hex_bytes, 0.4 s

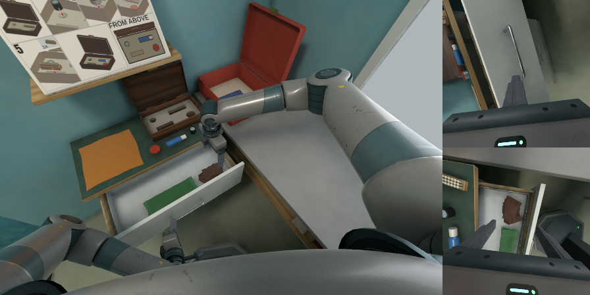R -35 687 435, -1 100 1, 54 1 -84, 110. L -204 825 179, -25 60 76, 18 80 -57, 0. Base. Head -8 55. Camera 937, 0 82 57, 100 0 0

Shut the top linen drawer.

807AD468380080080024B8058007FC800800800FFA800800800800800
